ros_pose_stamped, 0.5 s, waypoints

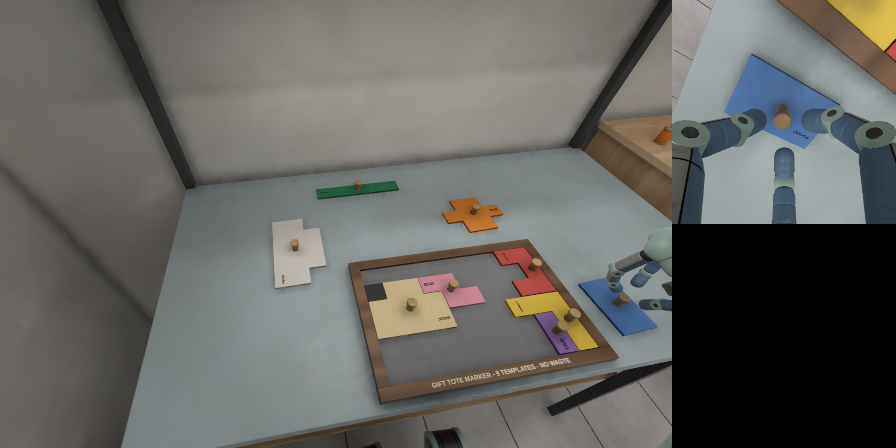R 267 -366 59, 3 -3 -100, 100 5 2, 33, tips 0 -25 146, 21 12 146, -21 12 146. Base. Camera 82 195 528, 67 -12 -73, -17 -99 0
pose: {position: {x: 0.2675, y: -0.3664, z: 0.0589}, orientation: {x: 0.687, y: 0.726, z: -0.001, w: 0.019}}
gripper: {position: 0.0328}
thumb: {thumb_x: 0.0000, thumb_y: -0.0246, thumb_z: 0.1464}
index: {index_x: 0.0211, index_y: 0.0124, index_z: 0.1460}
middle: {middle_x: -0.0207, middle_y: 0.0122, middle_z: 0.1461}
base: {forward: 0.0000, left: 0.0000, turn_left: 0.000}

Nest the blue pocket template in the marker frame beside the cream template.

pose: {position: {x: 0.2684, y: -0.3708, z: 0.0547}, orientation: {x: 0.697, y: 0.717, z: -0.001, w: 0.003}}
gripper: {position: 0.0329}
thumb: {thumb_x: 0.0000, thumb_y: -0.0247, thumb_z: 0.1463}
index: {index_x: 0.0213, index_y: 0.0124, index_z: 0.1460}
middle: {middle_x: -0.0207, middle_y: 0.0124, middle_z: 0.1461}
